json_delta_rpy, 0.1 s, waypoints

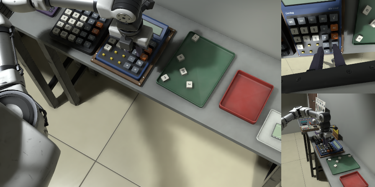R 628 -33 85, -1 0 -100, 23 -97 0, 24. Camera 162 -487 1278, 28 28 -92, 59 -81 -6

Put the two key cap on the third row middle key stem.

{"arm": {"position": {"x": 12.7, "y": -84.7, "z": -2.6}, "rotation": {"roll": 0.1, "pitch": 0.1, "yaw": 9.4}}}
